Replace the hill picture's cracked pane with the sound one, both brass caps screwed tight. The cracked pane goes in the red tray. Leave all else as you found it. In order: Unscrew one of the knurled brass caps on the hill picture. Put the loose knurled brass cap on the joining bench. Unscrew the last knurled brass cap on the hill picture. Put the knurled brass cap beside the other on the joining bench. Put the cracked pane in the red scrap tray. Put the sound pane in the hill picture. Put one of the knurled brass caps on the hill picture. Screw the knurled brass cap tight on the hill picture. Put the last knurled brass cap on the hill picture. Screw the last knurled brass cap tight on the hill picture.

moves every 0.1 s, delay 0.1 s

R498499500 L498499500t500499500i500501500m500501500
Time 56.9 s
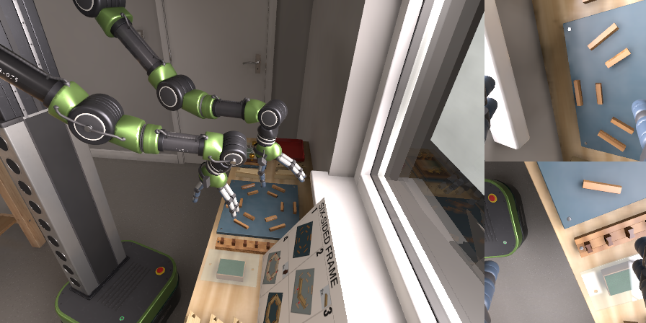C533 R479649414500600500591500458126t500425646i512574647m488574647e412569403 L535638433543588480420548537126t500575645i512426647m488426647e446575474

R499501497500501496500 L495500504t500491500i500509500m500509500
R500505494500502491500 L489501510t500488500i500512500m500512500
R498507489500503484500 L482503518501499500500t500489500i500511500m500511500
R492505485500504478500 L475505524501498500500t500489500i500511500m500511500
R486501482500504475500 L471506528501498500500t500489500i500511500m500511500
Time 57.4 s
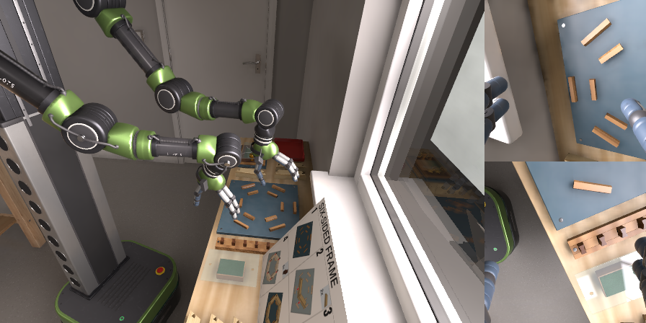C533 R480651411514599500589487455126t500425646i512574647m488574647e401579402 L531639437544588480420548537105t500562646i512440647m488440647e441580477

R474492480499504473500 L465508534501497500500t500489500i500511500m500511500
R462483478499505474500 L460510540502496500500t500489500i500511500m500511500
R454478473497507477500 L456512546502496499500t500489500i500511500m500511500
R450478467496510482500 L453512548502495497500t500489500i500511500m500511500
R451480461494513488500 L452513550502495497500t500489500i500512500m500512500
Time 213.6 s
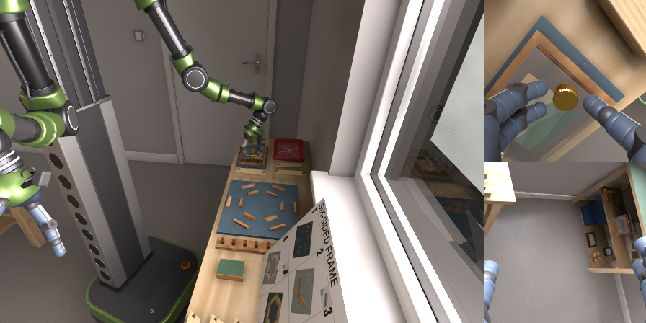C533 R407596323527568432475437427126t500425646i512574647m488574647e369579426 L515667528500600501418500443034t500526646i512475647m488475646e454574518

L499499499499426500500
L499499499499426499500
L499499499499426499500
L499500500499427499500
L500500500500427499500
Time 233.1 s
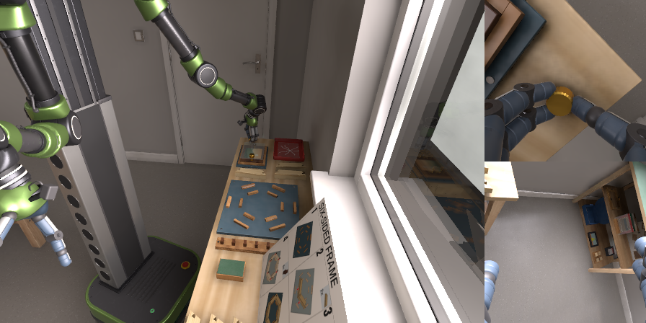C533 R407603323527568432475437427126t500425646i512574647m488574647e369587426 L516678586500600500453500588011t500512642i512483645m488485645e462575533

L499487499t500479490i500523490
Lt500480490i500522491m500520491
Lt500481491i500521491m500519492
L499498500i500520492m500518493
L499498500t500482492m500517493
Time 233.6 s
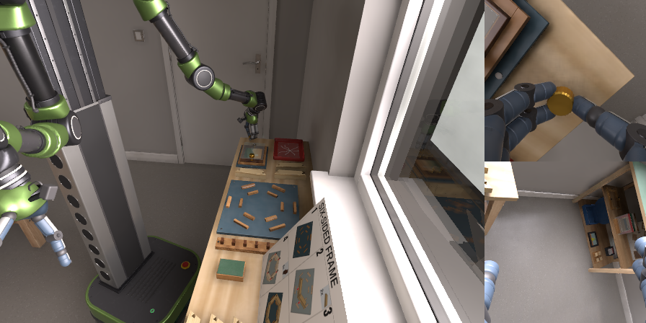C533 R407603323527568432475437427126t500425646i512574647m488574647e369587426 L516674585500600500453500588012t500513642i512483645m488485645e458577531

Li500519492
Lt500483493m500516493
L499496499500497500500i500518493
L499491499500492500500t500484493i500517493m500515494
L500485497500482500500m500514494
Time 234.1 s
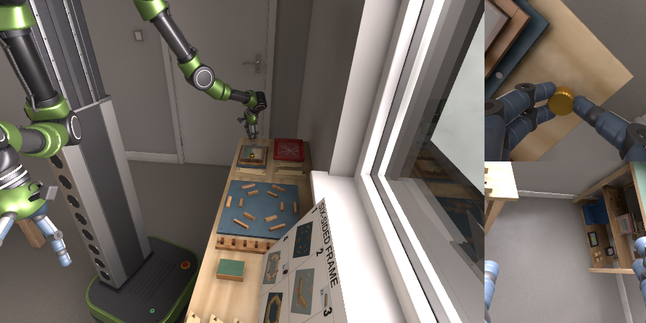C533 R407603323527568432475437427126t500425646i512574647m488574647e369587426 L516673585500600500451500587013t500514643i512483645m488485645e458577531

L500480495500471500500t500484493i500516494
L501478491500461500500t500485494
L501479486500453500500
L501482483500449500500
L501485481499446501500i500515494m500513495
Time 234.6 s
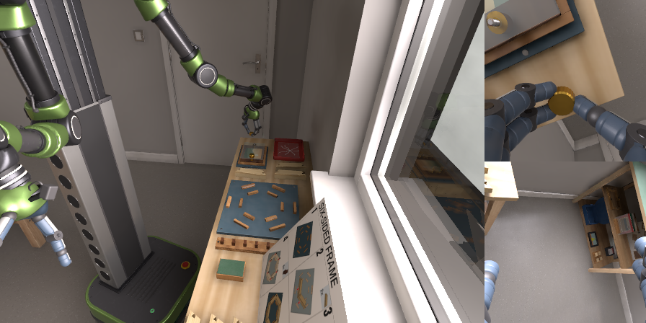C533 R407603323527568432475437427126t500425646i512574647m488574647e369587426 L516666582501600501417500556013t500515643i512484645m488486645e462575533

L501487480499445501500m500512495
L502489479499444501500t500485494
L502491479499444500500
L501493478499444500500
L501494477499444500500
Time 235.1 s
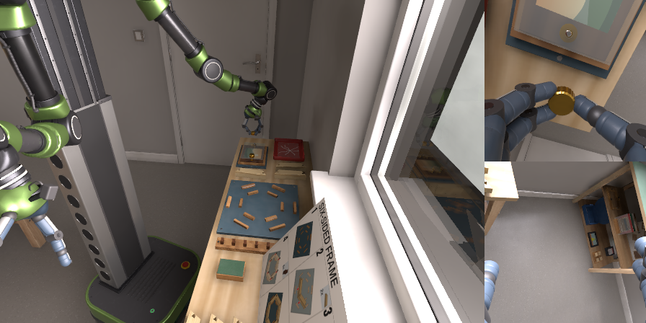C533 R407603323527568432475437427126t500425646i512574647m488574647e369587426 L518663574500600501402501482013t500515644i512484645m488486645e467571537

L501496476499444499500
L502497475499446499500
L501498474499449500500
L502498476498456501500
L501498478498466501500
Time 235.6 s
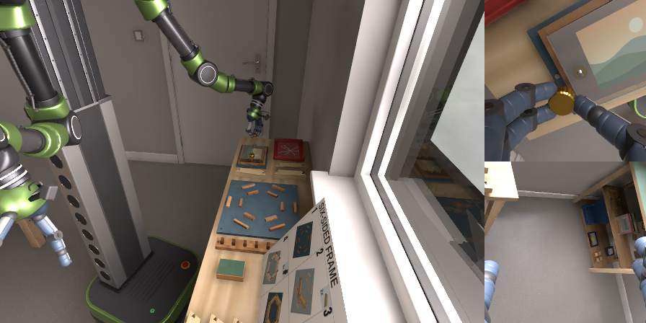C533 R407603323527568432475437427126t500425646i512574647m488574647e369587426 L519661564500600501445501416013t500515644i512484645m488486645e460575535

L501499484498477500500
L500499490
hold
L499499499500498499500
hold
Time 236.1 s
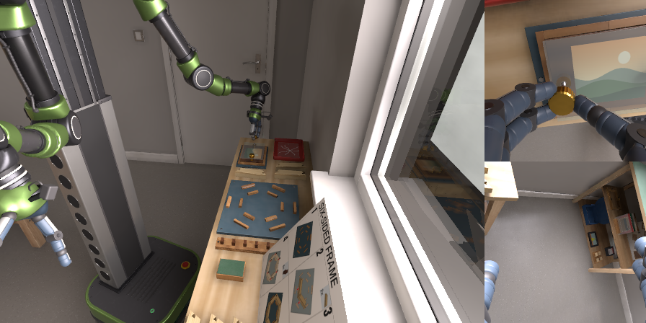C533 R407603323527568432475437427126t500425646i512574647m488574647e369587426 L519661560500600500463499407013t500515644i512484645m488486645e457577533

L499499500
L499500499
L499507499
L498514498
L499516499
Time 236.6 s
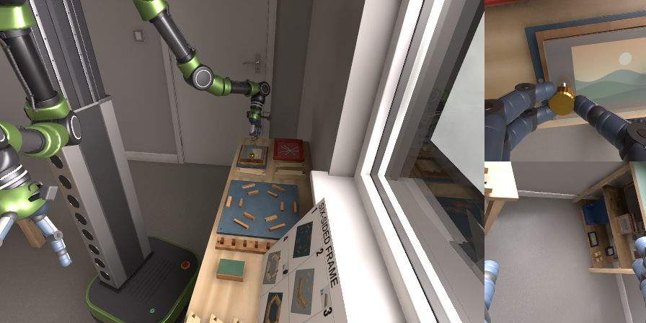C533 R407603323527568432475437427126t500425646i512574647m488574647e369587426 L519663559500600500463500407013t500515644i512484645m488486645e458577533

L499514499
L499511499501500499500
L498509499501504499500
L498506500501522499500
L498503501500544500500
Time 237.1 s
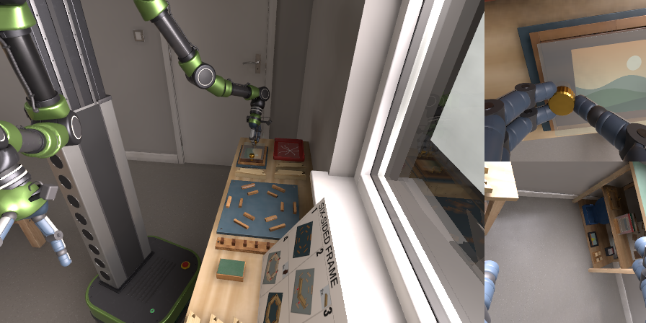C533 R407603323527568432475437427126t500425646i512574647m488574647e369587426 L519669559501600500457501410013t500515644i512484645m488486645e460576534

L498500502500561500500
L498499502500569501500
L498499502500571501500
L499499502500572501500
L499499503500573501500
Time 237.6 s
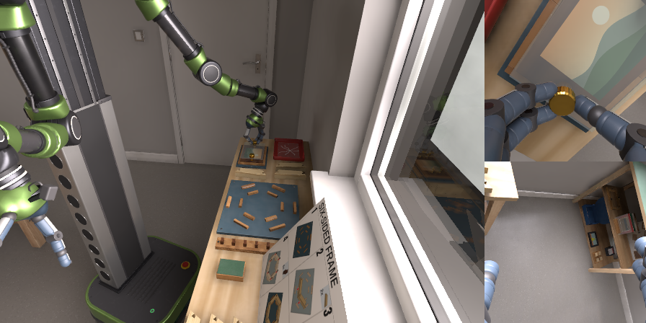C533 R407604323527568432475437427126t500425646i512574647m488574647e369587426 L519669560501600500402501478013t500515644i512484645m488486645e466573531

L499499503501573501500
L500499503501573500500
L500499502501572500500
L500499502501572500500
L501499502501572500500
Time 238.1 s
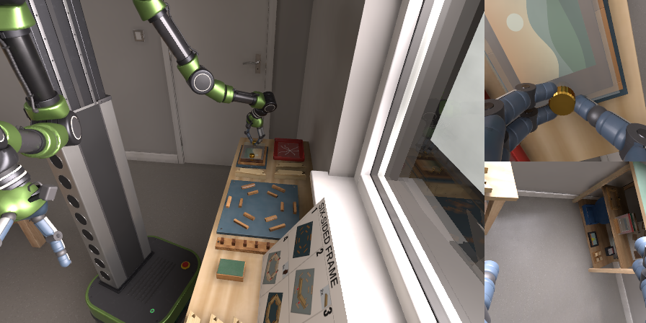C533 R407604323527568432475437427126t500425646i512574647m488574647e369587426 L519669561501600498430502572013t500515644i512484645m488486645e456580522

L501499502501572500500
L501499501501572499500
L501499500501573499500
L501499500501572499500
L501499500501567499500i500514495m500511496
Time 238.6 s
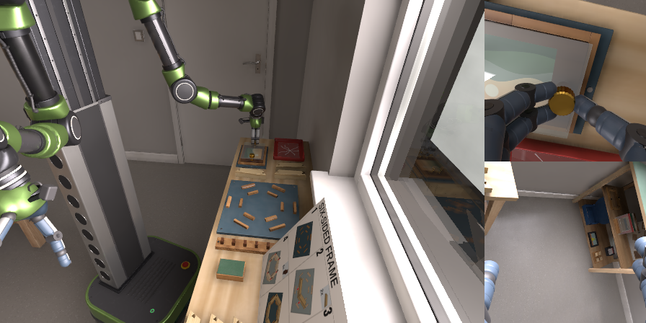C533 R407604323527568432475437427126t500425646i512574647m488574647e369587426 L520669561499600498524503597013t500515644i512484645m488486645e440586516

L501499500501562498500
L501499500501550498500
L500499501501532498500
L500499501t500486494m500511496
Lt500487494i500514495
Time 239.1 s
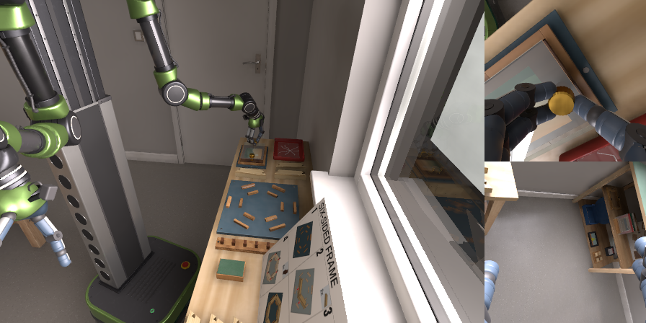C533 R407604323527568432475437427126t500425646i512574647m488574647e369587426 L521669560499600500577501564013t500515644i512483645m488485645e433587515

Lm500510496
Lt500487495i500513495
Lt500490496i500511496m500508497
L499497501t500496499i500504499m500503499
L498495500500499500500t500501500i500499500m500499500
L497494500500498500500t500502500i500498500m500498500
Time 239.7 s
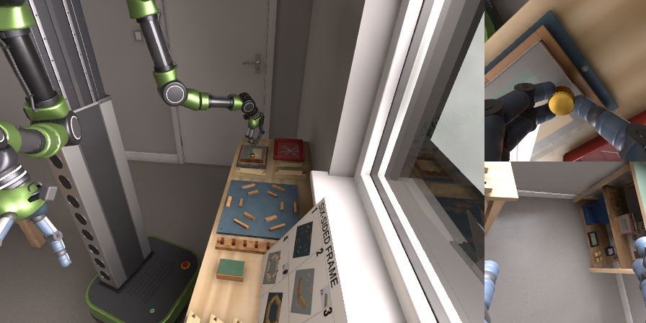C533 R407604323527568432475437427126t500425646i512574647m488574647e369587426 L521669560499600500578501563015t500515644i512482646m488484646e432587515

L497495500500495500500t500503500i500498500m500498500
L497496500500480500500t500504500i500497500m500497500
L498497500500463500500t500507500i500494500m500494500
L499498500500447500500t500509500i500496500m500494500
L499498501501436500500t500506501
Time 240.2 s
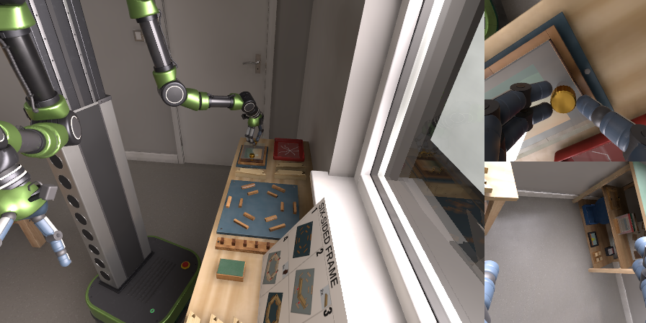C533 R407604323527568432475437427126t500425646i512574647m488574647e369587426 L520667560499600499559501580027t500522644i512477646m488479646e434587515

L499498502501430500500i500499500
L499498502502427500500
L499498501501426501500
L498498500501426501500
L498498500500426502500
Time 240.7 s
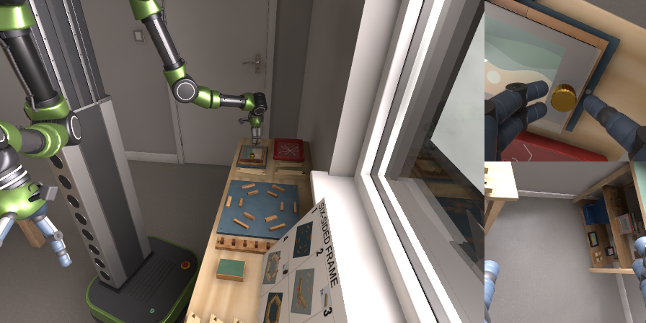C533 R407604323527568432475437427126t500425646i512574647m488574647e369587426 L520667560501600499466502594034t500527645i512476646m488475646e449583519

L497498499500425502500
L498498499500425502500
L497498499499426502500
L498498499499426501500
L498498498499426501500
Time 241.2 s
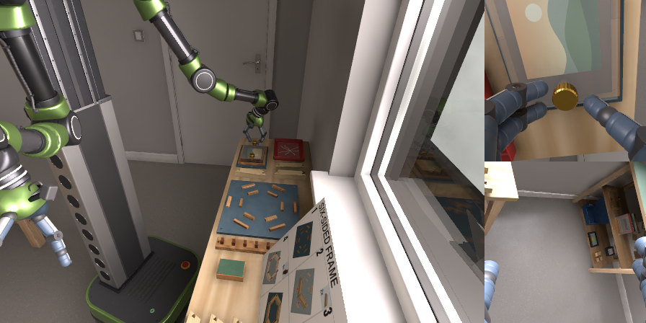C533 R407604323527568432475437427126t500425646i512574647m488574647e369587426 L520667560501600501402501519034t500527645i512475646m488475646e464575528

L498498498499426501500
L498498498498426500500
L498498498498425500500
L499499498498425500500
L499499498499425500500
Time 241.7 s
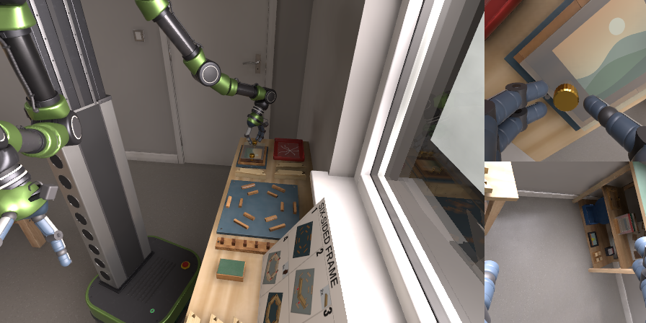C533 R407603323527568432475437427126t500425646i512574647m488574647e369587426 L520667560500600502434501425034t500527645i512475646m488475646e462574534

L500499499499426499500
L500499498499426499500
L500498499499426498500
L500498499499425498500
L500498499500425498500
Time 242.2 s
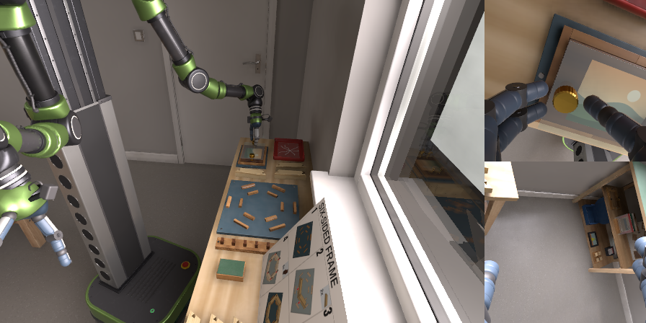C533 R407603323527568432475437427126t500425646i512574647m488574647e369587426 L520667560499600501531502405034t500527645i512475646m488475646e447582528

L500499499500425498500
L500500500500425498500
L500500500501428498500
L500500500501433498500
L501500501501442498500
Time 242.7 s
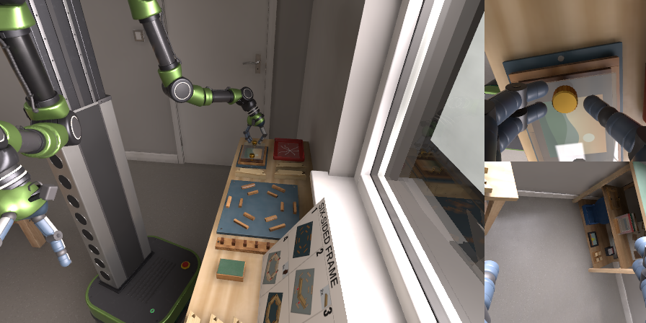C533 R407604323527568432475437427126t500425646i512574647m488574647e369587426 L520667560497600500598503479034t500527645i512475646m488475646e434587518

L501499501501460498500
hold
hold
hold
hold
